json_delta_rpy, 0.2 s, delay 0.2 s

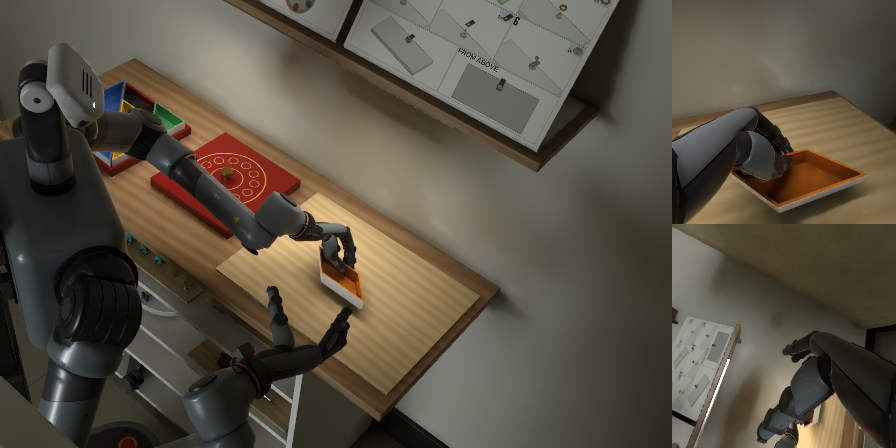R 355 -317 406, 53 84 13, 82 -48 -31, 96, tips 17 -13 122, 29 106 123, 6 107 125, -18 107 121. L 634 15 52, 24 -49 -84, -90 -44 0, 0, tips 16 -41 123, 24 -55 125, 6 -56 123, -13 -40 60. Base. Camera -78 -1035 1399, 39 61 -69, 89 -44 12

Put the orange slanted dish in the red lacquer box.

{"left": {"position": {"x": -2.0, "y": 1.5, "z": 15.3}, "rotation": {"roll": -0.3, "pitch": 0.4, "yaw": 5.6}, "thumb": {"thumb_x": 1.4, "thumb_y": -7.3, "thumb_z": -5.9}, "index": {"index_x": -1.0, "index_y": 4.8, "index_z": -2.4}, "middle": {"middle_x": 0.0, "middle_y": 4.7, "middle_z": -3.2}}}
